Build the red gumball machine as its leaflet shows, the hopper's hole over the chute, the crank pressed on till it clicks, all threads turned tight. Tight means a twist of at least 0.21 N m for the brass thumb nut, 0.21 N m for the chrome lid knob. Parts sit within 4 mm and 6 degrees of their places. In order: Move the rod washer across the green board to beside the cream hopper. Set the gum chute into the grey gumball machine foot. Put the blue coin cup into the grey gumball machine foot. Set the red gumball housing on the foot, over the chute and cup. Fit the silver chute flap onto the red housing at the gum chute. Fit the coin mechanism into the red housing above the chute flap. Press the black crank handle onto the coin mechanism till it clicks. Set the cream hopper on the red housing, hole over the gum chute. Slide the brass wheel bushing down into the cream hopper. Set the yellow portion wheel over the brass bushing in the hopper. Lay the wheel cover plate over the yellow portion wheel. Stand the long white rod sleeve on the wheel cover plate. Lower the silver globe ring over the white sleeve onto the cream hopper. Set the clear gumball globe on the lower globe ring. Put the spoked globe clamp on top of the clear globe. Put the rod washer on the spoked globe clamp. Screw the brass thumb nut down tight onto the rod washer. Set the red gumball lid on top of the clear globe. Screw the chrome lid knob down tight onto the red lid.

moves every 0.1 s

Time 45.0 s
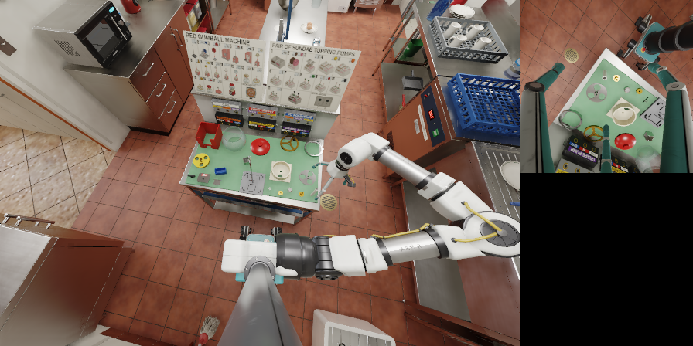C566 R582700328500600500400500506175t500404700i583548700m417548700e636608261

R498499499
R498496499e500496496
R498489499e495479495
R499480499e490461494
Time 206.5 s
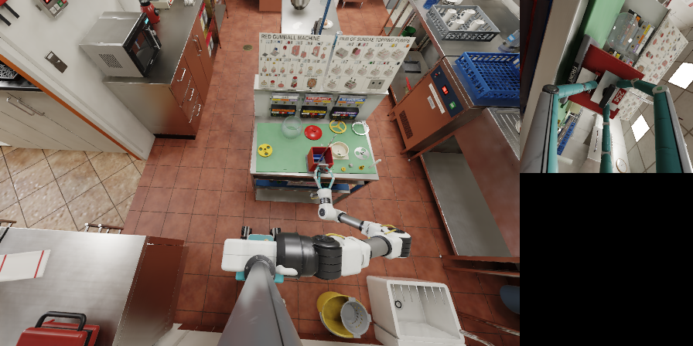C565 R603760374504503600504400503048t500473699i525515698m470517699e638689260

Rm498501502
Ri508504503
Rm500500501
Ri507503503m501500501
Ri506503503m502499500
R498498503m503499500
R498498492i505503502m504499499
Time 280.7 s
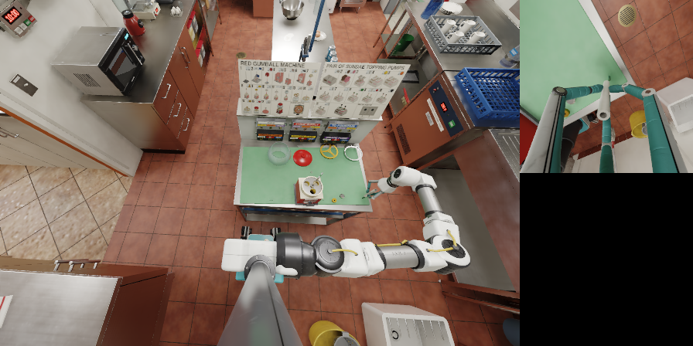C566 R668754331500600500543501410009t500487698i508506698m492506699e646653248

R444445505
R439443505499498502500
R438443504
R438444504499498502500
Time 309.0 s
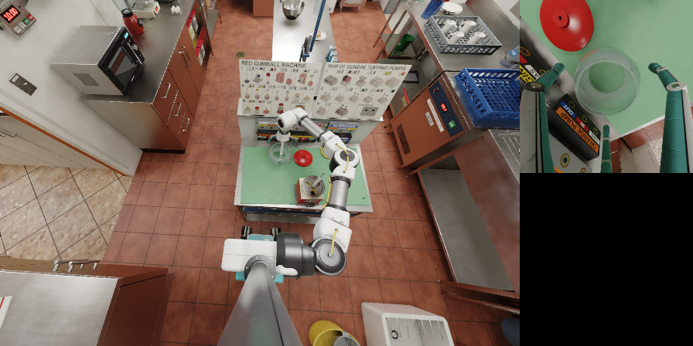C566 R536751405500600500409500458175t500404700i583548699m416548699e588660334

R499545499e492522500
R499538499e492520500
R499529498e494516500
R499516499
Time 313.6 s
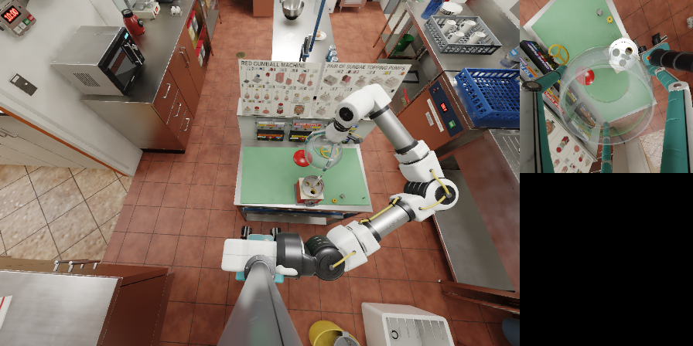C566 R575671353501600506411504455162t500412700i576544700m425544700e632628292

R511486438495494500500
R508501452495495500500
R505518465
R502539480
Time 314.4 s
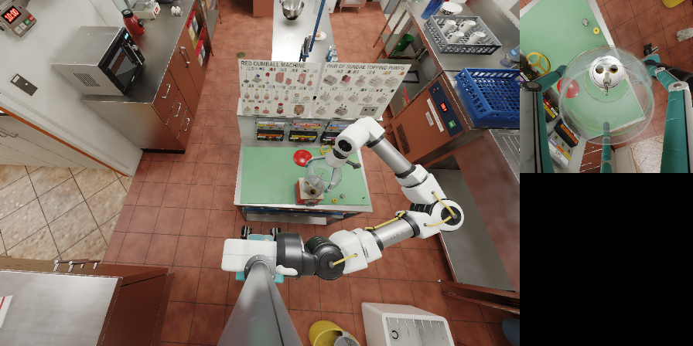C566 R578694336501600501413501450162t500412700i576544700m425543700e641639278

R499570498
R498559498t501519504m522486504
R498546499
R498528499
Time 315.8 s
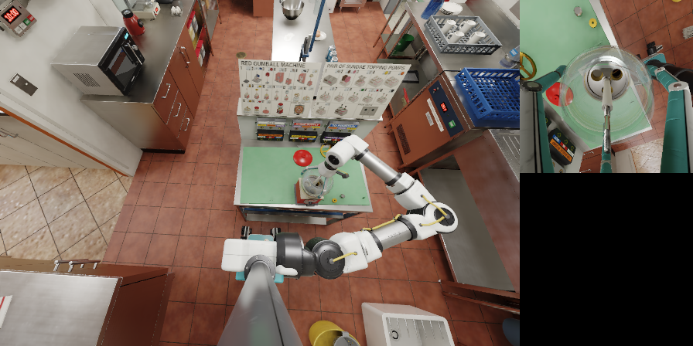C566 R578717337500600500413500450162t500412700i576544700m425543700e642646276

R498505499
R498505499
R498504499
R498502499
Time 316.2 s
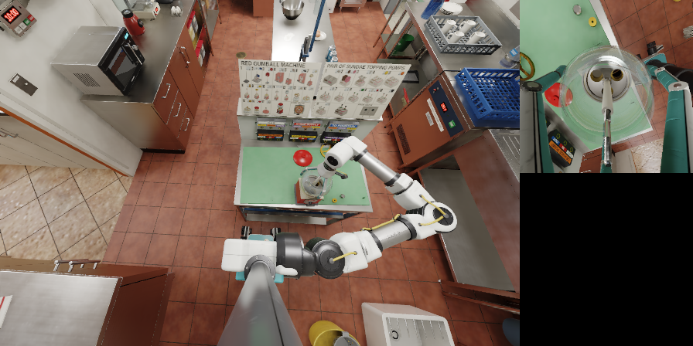C566 R578719337500600501413500450162t500412700i576544700m425543700e642646276

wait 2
Rt501510502i488492503m511493502
Rt500501500i501500500m501500500
Rt500499500m499500500
Rt500499500i501501500m499501500
Rt500498501i501501501m498501501
Rt500498501i502501501m498501501
Rt500495500i504502500m495503500
Ri504502500
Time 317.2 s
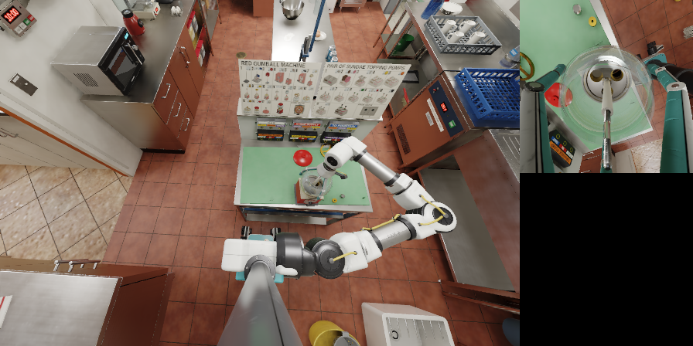C566 R578720337500600501413500450175t500405700i582547700m419547700e642646276

hold
Rt500499500m499501500
R499489499
R499471499
R498452500
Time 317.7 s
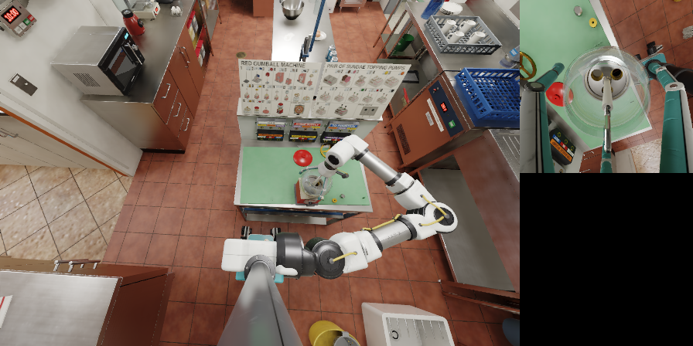C566 R578715337500600501413500450175t500404700i583548700m417548700e642646276

R497441502501501501500
R496436508502502502500e497482503
R494434517503505504500
R493433525504506505500t500505500i496498500m504497500
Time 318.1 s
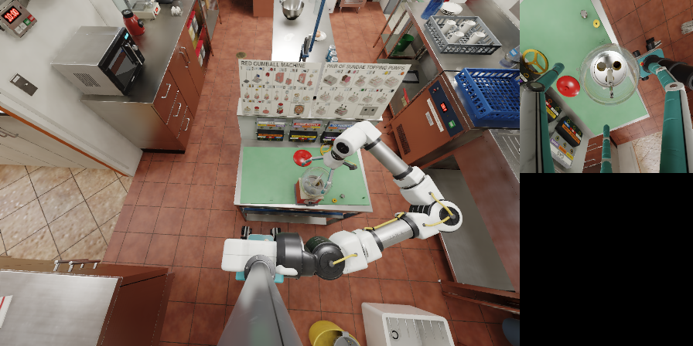C566 R577695341497600503412499453175t500404700i583548700m417548700e641640278

R491434532505507506500
R491441540506506506500t500504500
R492454551506503506500t500504499i497498499m503498499
R493474560506498505500t500504500m503498500e485488528
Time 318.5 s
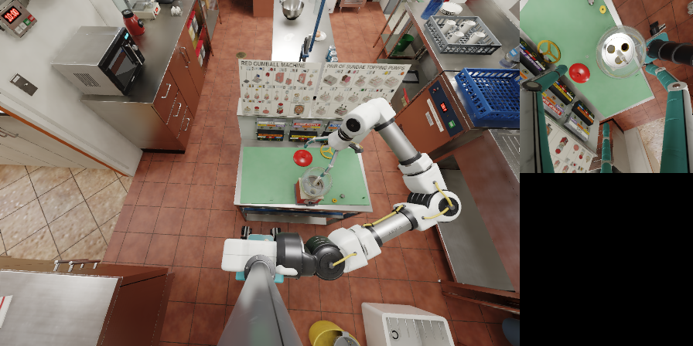C566 R575677355490599509410495458165t500411699i577545700m423544700e638634285

R495497565506493503500t500503500i497498500m503498500
R497518565506491500500t500504501i496498501m504498501
R498535561505490498500t500509502i489494503m511494503
R499546556503492497500t500502500i498499500m502499500
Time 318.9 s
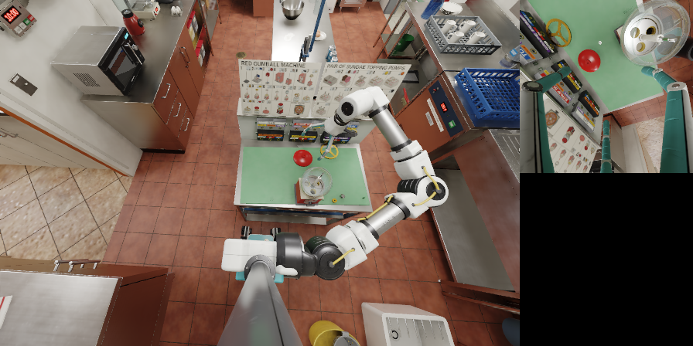C566 R574683376488598513414496449148t500419701i570540701m430540702e632633296

R499555551500494496500t500497499i503502499m497502499
R499560546498497496500
R499564541497500495500
R500566536496502495500t500499500e477519531
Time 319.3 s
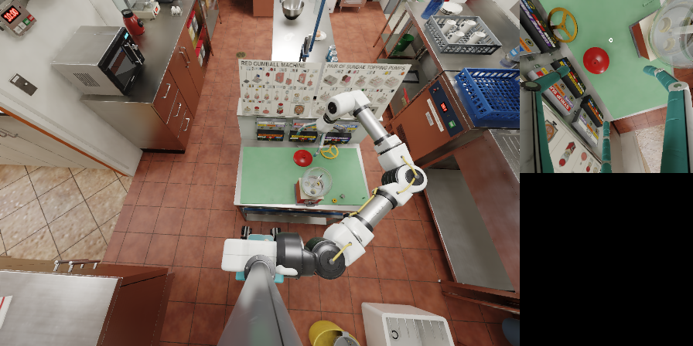C566 R574702391492599509416498446159t500414700i575543700m425543700e625639307

R500568532495504495500
R500569530494505495500
R500570528494506494500
R499558522495505495500
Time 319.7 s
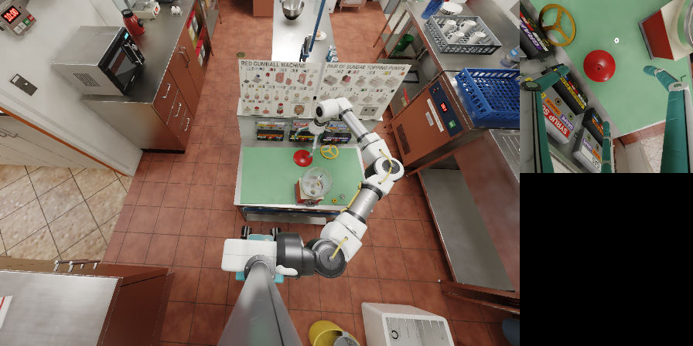C566 R575725401498600502413499451160t500413700i575543700m425543700e615646317

R499536513
R499515505
hold
hold
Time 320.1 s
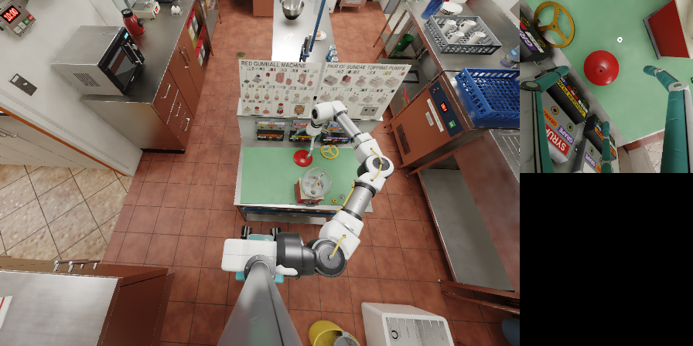C566 R575732403500600500412500452160t500413700i575543700m425543700e611650321

hold
hold
B500494500
B501484500
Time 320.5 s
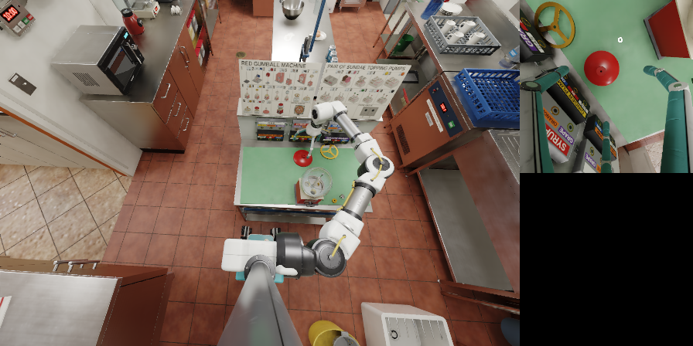C566 R577731403500600500412501452160t500413700i575543700m425543700e613650321

B501471500
B501460500
B502451500
B502445500
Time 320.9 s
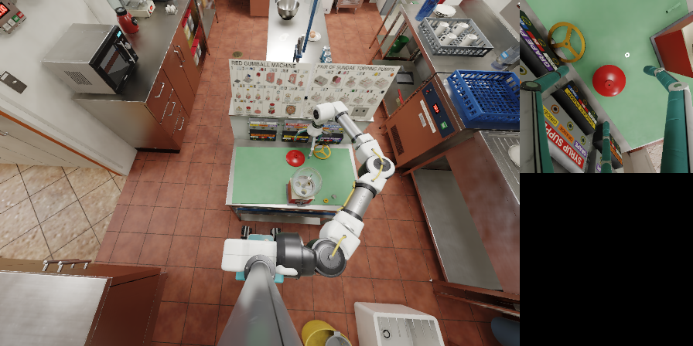C566 R579731403500600500412501452160t500413700i575543700m425543700e613650321

B502441500
B502440500
B503442500
B502445500
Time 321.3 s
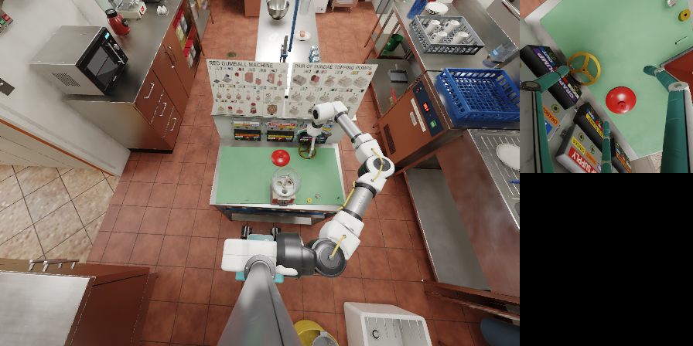C566 R576732403500600500412500452160t500413700i575543700m425543700e608650321

B502451500
B501458500
B501468500
B501478500
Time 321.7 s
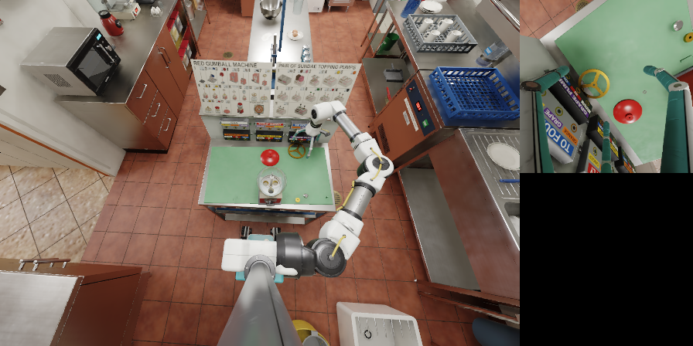C566 R573732403499600500412500452160t500413700i575543700m425543700e606650322

hold
hold
hold
hold
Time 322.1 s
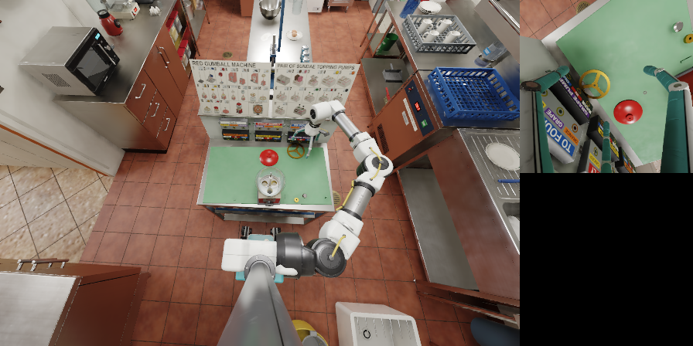C566 R573732403500600500412500452160t500413700i575543700m425543700e608650322

hold
hold
hold
hold
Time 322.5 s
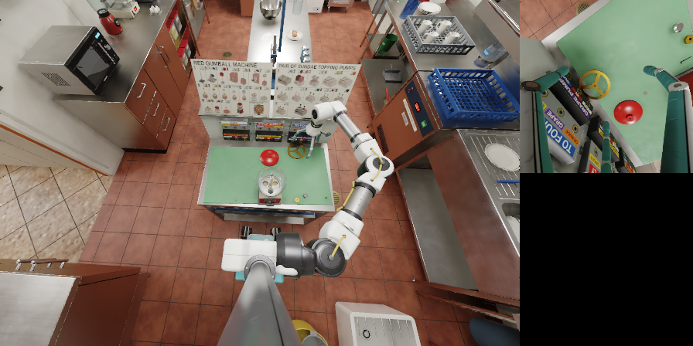C566 R575732403500600500412500452160t500413700i575543700m425543700e611650321

hold
hold
hold
R492524500
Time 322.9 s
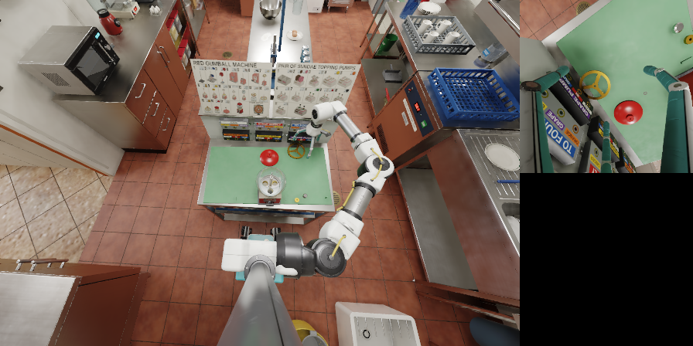C566 R575732403500600500412500452160t500413700i575543700m425543700e611650321

R486549500
R481571501
R480575503
R484568509
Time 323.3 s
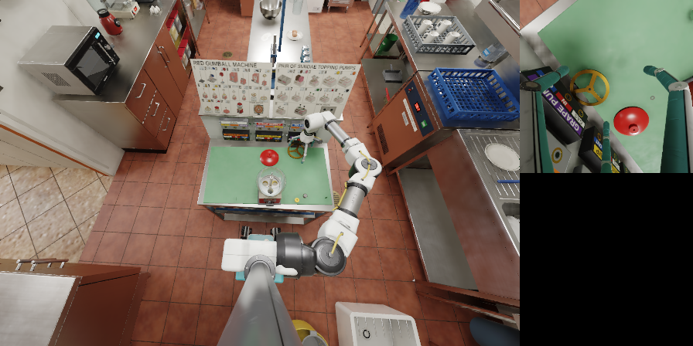C566 R570753404500600500412500452160t500413700i575543700m425543700e607659324

R489558516
R494547523
R497538526
R498524520
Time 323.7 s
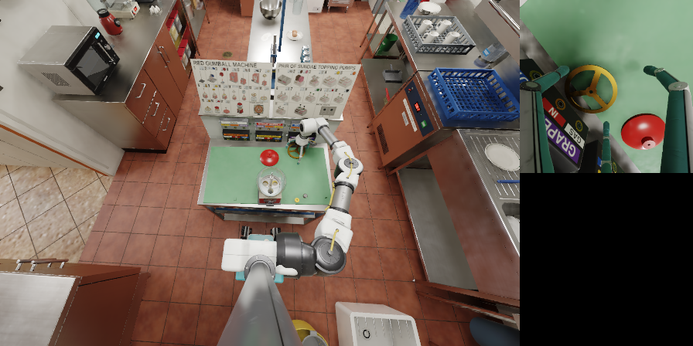C566 R568768411500600499412500452160t500413700i575543700m425543700e596669329

hold
hold
hold
hold
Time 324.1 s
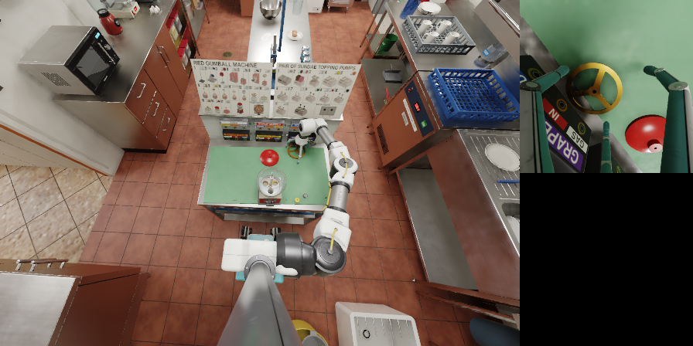C566 R569771413500600500412500452160t500413700i575543700m425543700e592671331

hold
hold
hold
R500498499
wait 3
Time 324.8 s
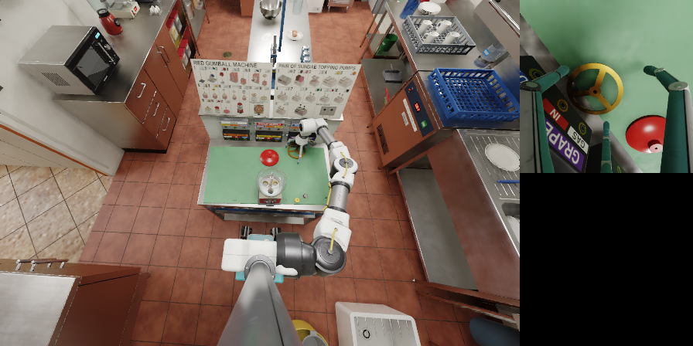C566 R569771414500600500412500452160t500413700i575543700m425543700e592671331

R499505505
R500512510500501500500
R500518510
R499518506
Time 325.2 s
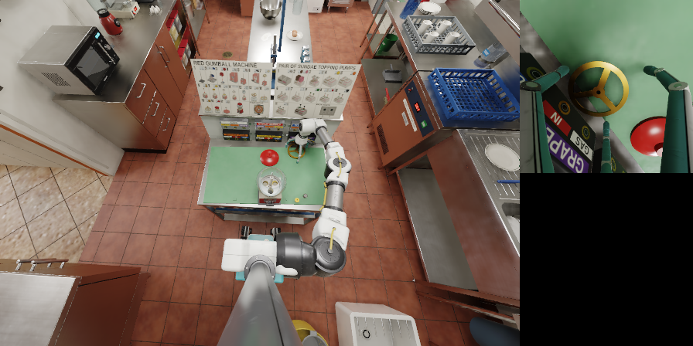C566 R569774416500600500412500453160t500413700i575543700m425543700e587674332

R499513501
hold
hold
Rt500503500i499499500m501499500
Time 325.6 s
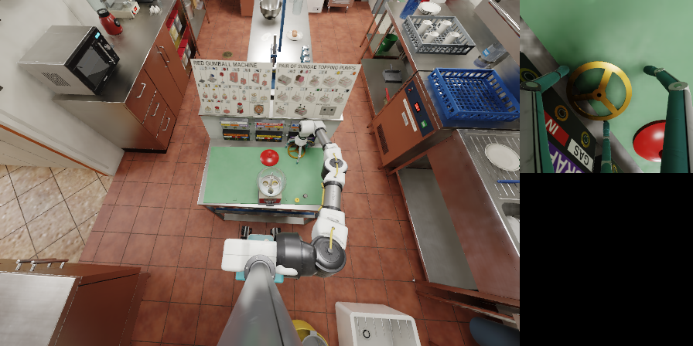C566 R569778417500600500412500453160t500414700i575543700m425543700e584676333

Rt500505500i497498500m503498500
Rt500505500
Rt500505500i497498500m503498500
Rt500505500i497498500m503498500
Rt500505500i497498500m503498500
Rt500501500i497498500m503498500
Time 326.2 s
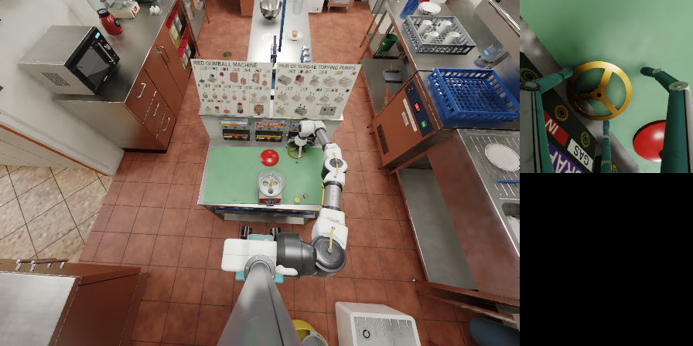C566 R569778417500600500412500453145t500423699i569540700m431539700e584676333

Rt500499500i497498500m503498500
Ri497498500m503498500
Ri496498500m504498500
Ri496498500
Ri496498500m499501500
Ri496498500
Ri496498500
Ri496497500
Ri495497500
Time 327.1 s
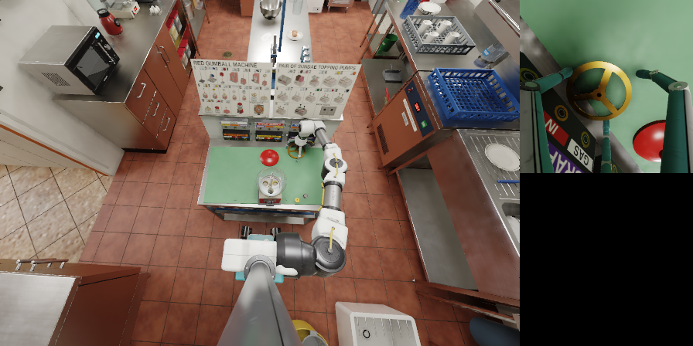C566 R569778417500600500412500453138t500421699i561535699m433539700e584676333

Ri495497500
Ri495497500
Ri495497500
Ri495497500
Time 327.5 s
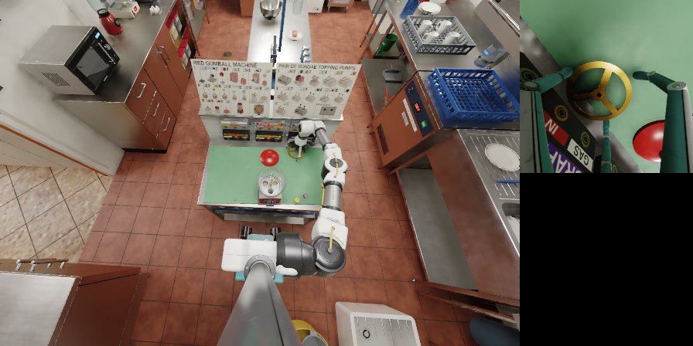C566 R569778417500600500412500453134t500421699i555532699m433539700e584676333

Ri495497500
Ri495497500
Ri495497501
Ri495497501
Ri495497500
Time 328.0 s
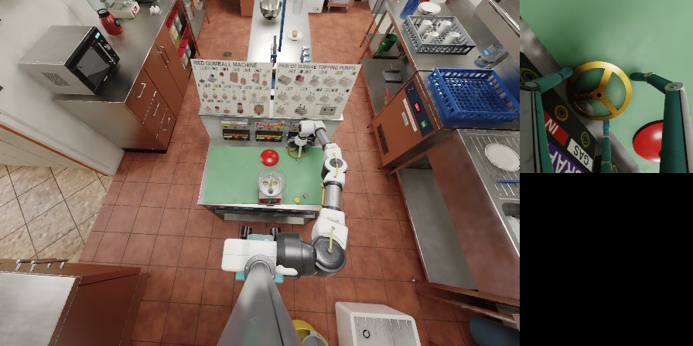C566 R569778417500600500412500453130t500421699i551529700m433539700e584676333

Ri496498500
Ri496498500
Ri495498500
hold
Ri496498500
Rt500506501i494496500m506497501
Rt500512501i487492499m514492501
Rt500516502i480489498m520489502
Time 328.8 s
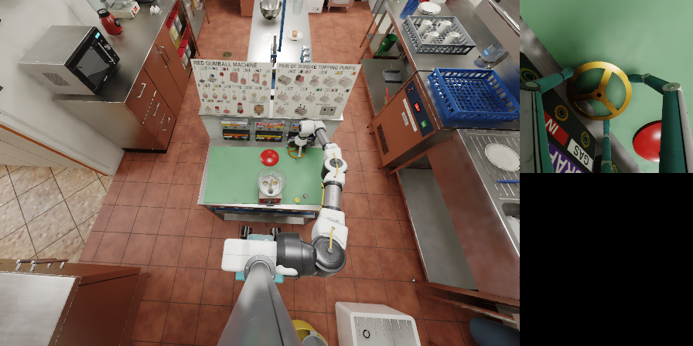C566 R569778417500600500412500453123t500424700i545526699m435538700e584676333

hold
Ri481489498m518489502
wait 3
R499490497
R499483495
R499481487
R499482477
